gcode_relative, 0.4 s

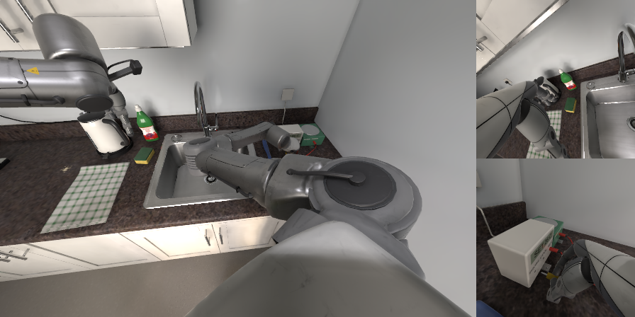R 443 -654 35, 38 -22 -90, -51 -86 0, 0, tips 18 41 121, 20 61 123, 7 48 68, -11 46 60. L 655 -56 354, 0 0 -100, -100 0 0, 104, tips 9 10 133, 25 -112 135, 6 -113 135, -11 -113 131. Base. Camera 119 -53 629, 53 -44 -73, -64 -77 0

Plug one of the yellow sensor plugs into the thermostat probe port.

T1 G91 G1 X1.1 Y-0.4 Z-2.8 A-0.1 B0.2 C0.1 S0.0
T1 M100 (thumb) -1.0 -9.9 5.5
T1 M100 (index) -1.9 8.8 6.6
T2 G91 G1 X0.0 Y-0.1 Z0.0
